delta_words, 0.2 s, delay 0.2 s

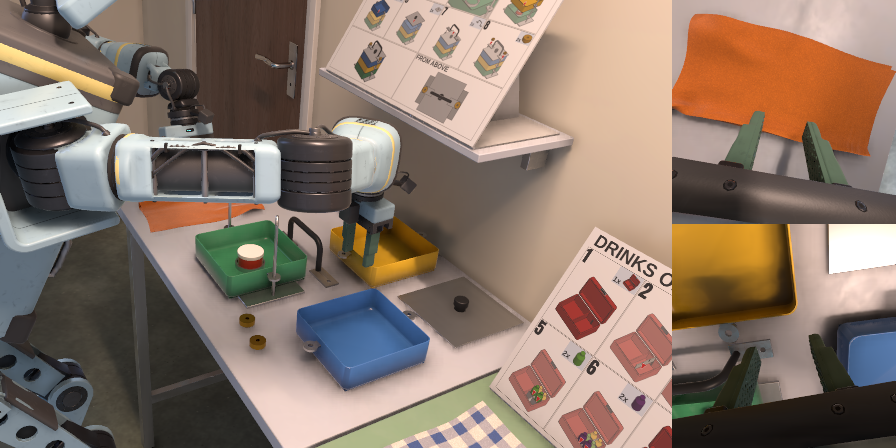R 99 629 1058, -1 100 0, 60 0 -80, 51. L -267 652 1372, 20 93 -31, -83 0 -56, 40. Base. Camera 711, 4 48 88, 100 -9 0

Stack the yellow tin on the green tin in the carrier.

R right 56 down 1 away 14 tipaway 1 cw 5 tipright 1 close 5 L up 1 away 1 B500500500
